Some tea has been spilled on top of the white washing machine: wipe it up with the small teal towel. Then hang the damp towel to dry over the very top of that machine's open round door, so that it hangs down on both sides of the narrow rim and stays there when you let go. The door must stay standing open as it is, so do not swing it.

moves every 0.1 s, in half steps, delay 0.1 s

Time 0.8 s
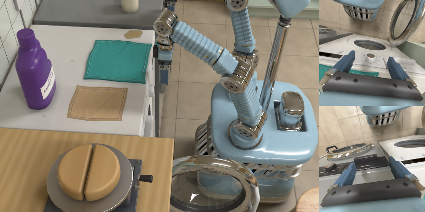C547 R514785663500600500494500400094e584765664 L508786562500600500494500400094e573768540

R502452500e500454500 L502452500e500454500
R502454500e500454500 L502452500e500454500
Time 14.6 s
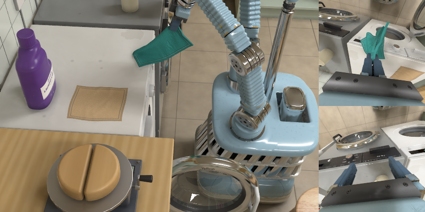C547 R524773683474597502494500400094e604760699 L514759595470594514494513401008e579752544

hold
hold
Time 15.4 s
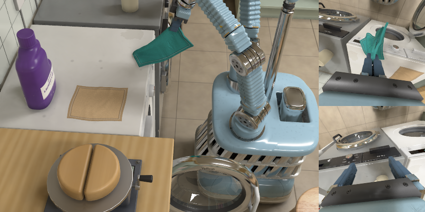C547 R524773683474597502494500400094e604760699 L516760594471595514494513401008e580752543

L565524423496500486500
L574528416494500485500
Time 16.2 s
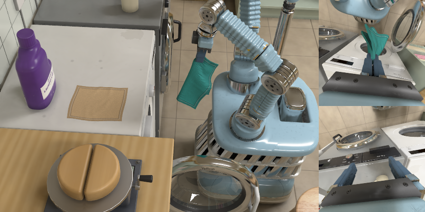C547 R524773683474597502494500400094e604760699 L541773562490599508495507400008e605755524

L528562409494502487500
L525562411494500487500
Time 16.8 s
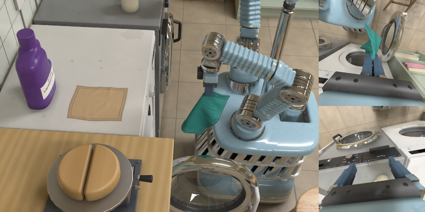C547 R524773682474597502494500400094e604760699 L549793536503600503494503400008e619761518

L517560416494500487500
L512558423e512510488
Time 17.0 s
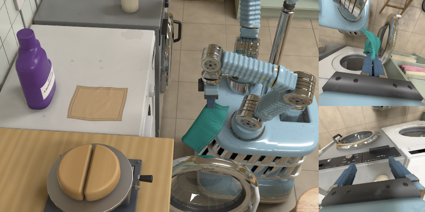C547 R524773682474597502494500400094e604760699 L551799527508600501494501400008e622762517

L505556428497500496500
L500554433
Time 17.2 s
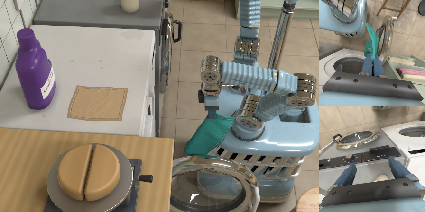C547 R524773682474597502494500400094e604760699 L552805520511599500494501400008e623763516

L496552436
L496546434
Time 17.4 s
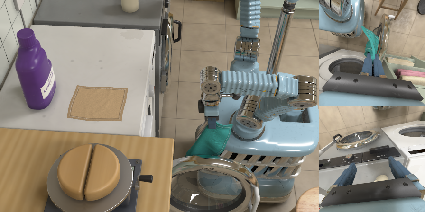C547 R524773682474597502494500400094e604760699 L552811513511599500494501400008e624764515

L495540430
L495534428
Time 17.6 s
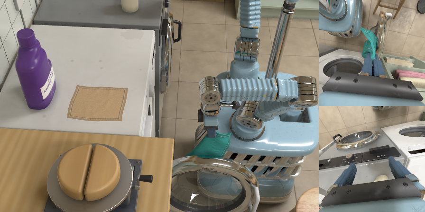C547 R524773682474597502494500400094e604760699 L551817505511599500494501400008e624764515

L495532428
L495536430e483500495
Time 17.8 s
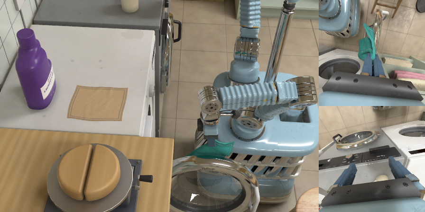C547 R524773682474597502494500400094e604760699 L551820499511599500494501400008e623764515

L494542432e481500493
L492550438
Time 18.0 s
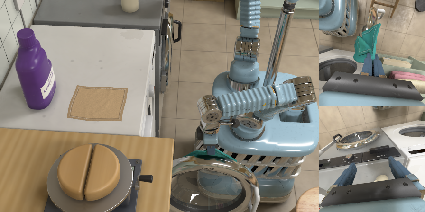C547 R524773682474597502494500400094e604760699 L550825491511599500494501400008e620763514

L496556446
L498560460
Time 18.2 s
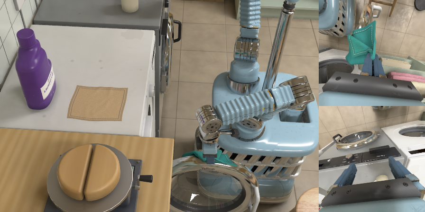C547 R524773682474597502494500400094e603760699 L550829486511599500494501400008e619763513

L498558474
L498546486
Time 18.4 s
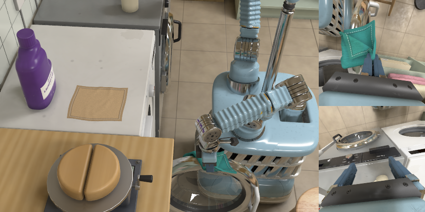C547 R524773682474597502494500400094e604760699 L550835483511599500494501400008e616762514

L499534492
L501516496
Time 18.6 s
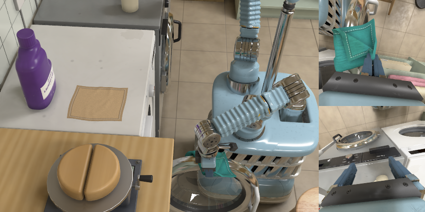C547 R524773682474597502494500400094e604760699 L550840481511599500494501400008e614762514

hold
hold
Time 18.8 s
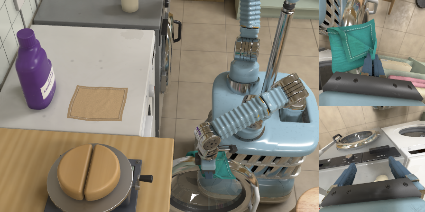C547 R524773682474597502494500400094e603760699 L550842481511599500494500400008e613761514

hold
hold
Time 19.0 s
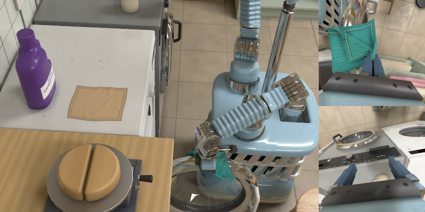C547 R524773682474597502494500400094e603760699 L550842481511599500494500400008e613761514

L500498502
hold
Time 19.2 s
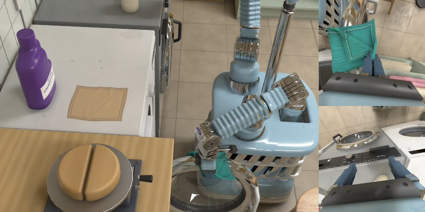C547 R524773682474597502494500400094e603760699 L550842481511599500494500400008e613761514

hold
L502496500
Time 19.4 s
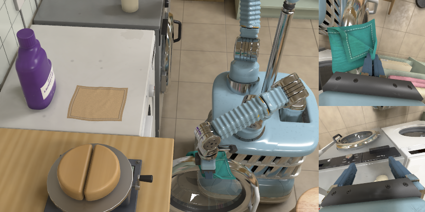C547 R524773682474597502494500400094e603760699 L549842481511599500494500400008e613761514

hold
hold
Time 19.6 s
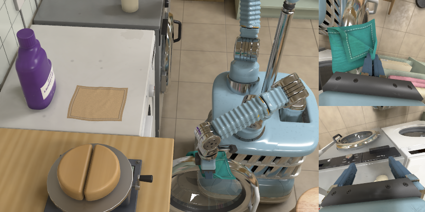C547 R524773682474597502494500400094e603760699 L549842481511599500494500400008e613761514

hold
hold
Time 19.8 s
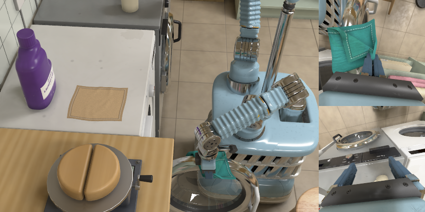C547 R524773682474597502494500400094e603760699 L550842481511599500494500400008e613761514

L502498500498500500521
hold
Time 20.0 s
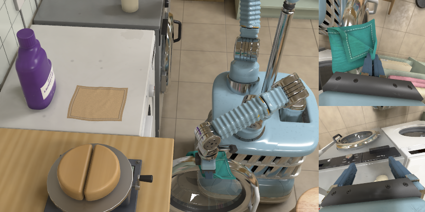C547 R524773682474597502494500400094e603760699 L550842481511599500494500400008e613761514

hold
hold
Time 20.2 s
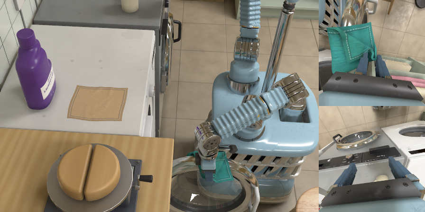C547 R524773682474597502494500400094e603760699 L550842481511599499494500400029e613761514

hold
L500486500
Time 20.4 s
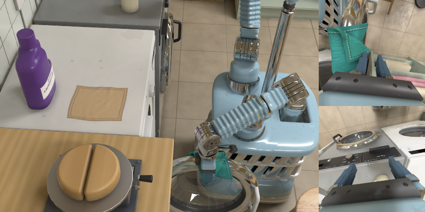C547 R524773682474597502494500400094e603760699 L550842481511599499494500400029e613761514

L497468496
L495444493
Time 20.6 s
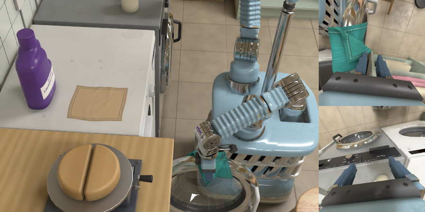C547 R524773682474597502494500400094e603760699 L549841481511599499494500400029e613762514

L494422489502500500540
L496408488500500500540
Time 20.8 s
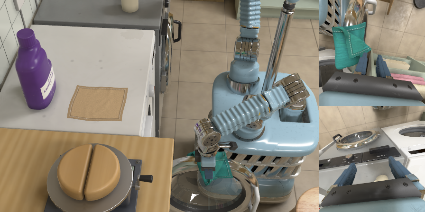C547 R524773682474597502494500400094e603760699 L549835480511599499494500400029e613762514

L501404492500500500540e508502497
L504408497500500500531
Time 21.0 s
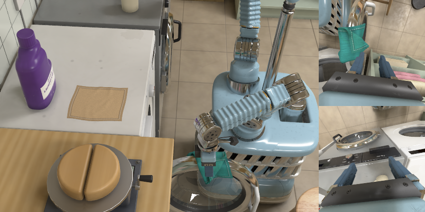C547 R524773682474597502494500400094e603760699 L548824479511599499494500400058e614762514

L506414499
L506430499500502500500
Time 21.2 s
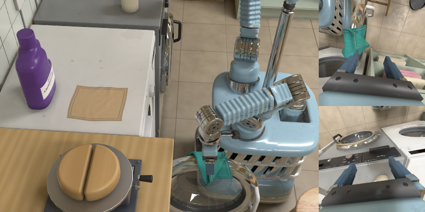C547 R524773682474597502494500400094e604760699 L549815479510599499494500400075e614762514

L504446499
L504466499
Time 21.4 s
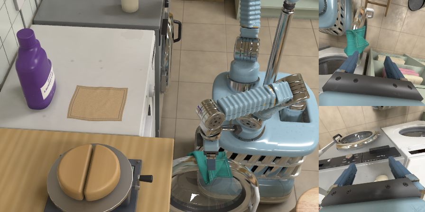C547 R524773682474597502494500400094e604760699 L549810478510599499493500400075e614761514

L502482502
hold
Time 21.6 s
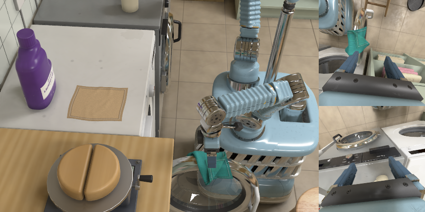C547 R524773682474597502494500400094e604760699 L549808478510599499493500400075e614761514

hold
L502498500
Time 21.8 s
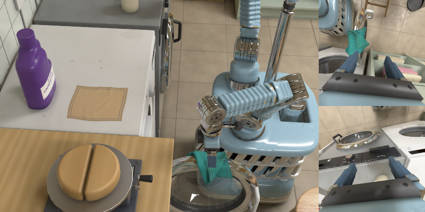C547 R524773682474597502494500400094e604760699 L549808479510599499493500400075e614761514

hold
hold
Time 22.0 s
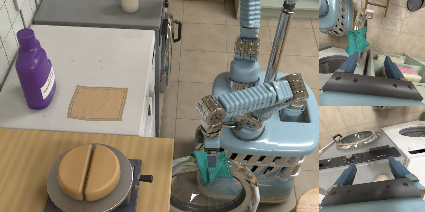C547 R524773682474597502494500400094e604760699 L549808478510599499493500400075e614761514

hold
hold
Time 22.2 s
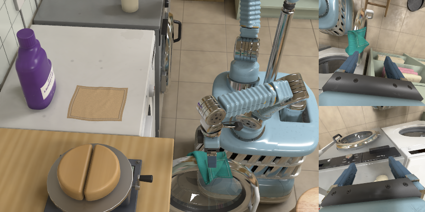C547 R524773682474597502494500400094e604760699 L549808478510599499493500400075e614761514

hold
hold
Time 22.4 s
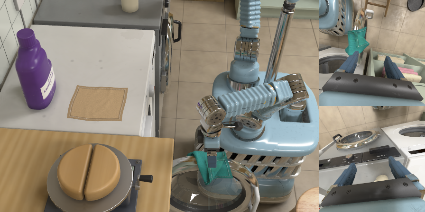C547 R524773682474597502494500400094e604760699 L549808478510599499493500400075e614761514

hold
hold
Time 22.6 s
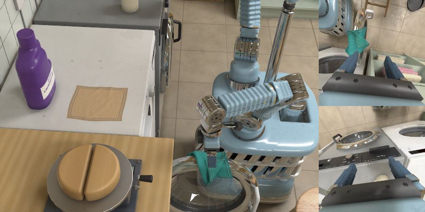C547 R524773682474597502494500400094e604760699 L549808478510599499493500400075e614761514

hold
hold
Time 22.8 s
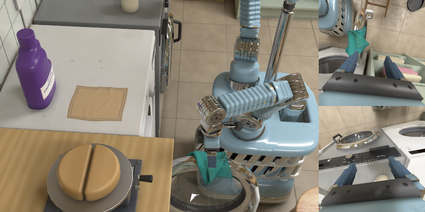C547 R524773682474597502494500400094e604760699 L549808478510599499493500400075e614761514

hold
hold
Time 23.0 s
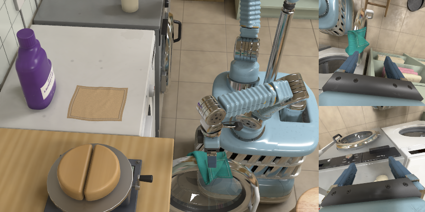C547 R524773682474597502494500400094e604760699 L549808478510599499493500400075e614761514

hold
hold
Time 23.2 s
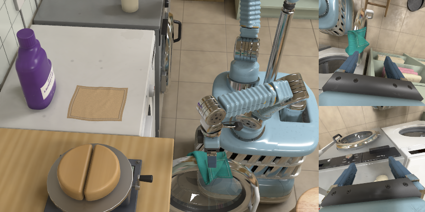C547 R524773682474597502494500400094e604760699 L549808478510599499493500400075e614761514

hold
hold
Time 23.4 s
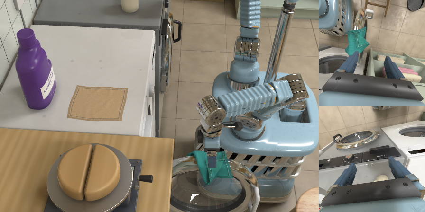C547 R524773682474597502494500400094e604760699 L549808478510599499493500400075e614761514

hold
hold
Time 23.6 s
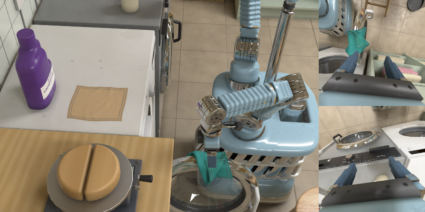C547 R524773682474597502494500400094e604760699 L549808478510599499493500400075e614761514

done
